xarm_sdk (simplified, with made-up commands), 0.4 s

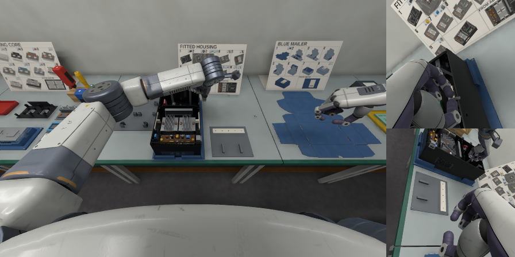R 390 -431 276, 0 0 -100, 41 91 0, 9, tips 17 30 107, 18 64 108, 6 44 74, -10 40 66, -21 39 60. L 618 -43 174, -4 7 -100, -98 -17 3, 0, tips 18 -35 107, 19 -54 108, 7 -44 68, -10 -41 60, -21 -40 54. Base. Head 0 54. Camera 123 0 610, 58 0 -81, 0 -100 0
right.set_servo_cartesian([390.2, -430.5, 276.0, 179.9, 0.1, 156.1])
right.set_gripper_position(79)
right.move_thumb(17.3, 29.9, 106.6)
right.move_index(17.6, 64.2, 107.8)
right.move_middle(6.3, 43.6, 73.7)
right.move_ring(-9.9, 40.0, 66.0)
right.move_little(-21.2, 38.9, 59.8)
left.set_servo_cartesian([618.0, -43.0, 173.6, 178.4, 4.3, -80.3])
left.set_gripper_position(0)
left.move_thumb(18.3, -35.2, 106.6)
left.move_index(19.4, -54.1, 108.0)
left.move_middle(6.8, -44.2, 68.1)
left.move_ring(-10.0, -41.3, 60.4)
left.move_little(-21.3, -40.2, 54.3)
base.move(0.0, 0.0, 0.0)
head.move(0.1, 54.4)

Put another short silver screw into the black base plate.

right.set_servo_cartesian([390.0, -430.5, 276.3, 179.9, 0.1, 156.1])
right.set_gripper_position(82)
right.move_index(17.2, 64.1, 107.6)
right.move_middle(6.3, 43.2, 73.6)
right.move_ring(-9.9, 40.0, 66.2)
right.move_little(-20.9, 39.0, 59.8)
left.set_servo_cartesian([636.8, -36.7, 173.7, 177.9, 11.3, -97.6])
left.move_thumb(17.9, -37.1, 105.6)
left.move_index(18.9, -52.1, 106.5)
left.move_middle(6.8, -44.2, 68.2)
left.move_ring(-10.1, -41.4, 60.6)
left.move_little(-20.8, -40.2, 54.2)
base.move(0.0, -0.1, 0.0)
head.move(0.0, 54.3)
